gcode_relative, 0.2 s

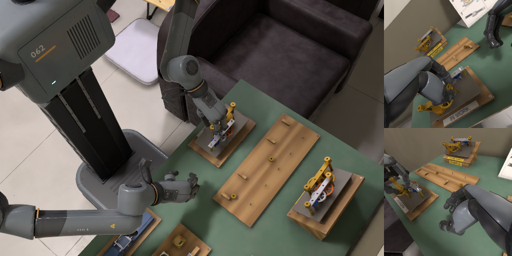R 440 19 63, -39 55 -74, 90 41 -16, 30, tips 17 23 123, 26 70 125, 6 70 125, -15 71 121. L 408 197 90, 4 0 -100, -100 0 -4, 17, tips 18 -30 123, 25 -63 125, 6 -64 124, -13 -41 59. Base. Camera 793 -230 1158, -35 32 -88, 75 66 -7

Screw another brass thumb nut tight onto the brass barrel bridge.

T1 G91 G1 X-0.1 Y0.5 Z0.1 A0.0 B0.0 C0.0 S30.2
T2 G91 G1 X0.2 Y-0.1 Z-0.5 A0.2 B0.2 C8.5 S11.6
T2 M100 (thumb) -0.5 -5.9 0.5
T2 M100 (index) -0.4 1.8 -0.2
T2 M100 (middle) 0.0 6.5 -0.2
T2 M100 (ring) 0.0 0.2 5.6
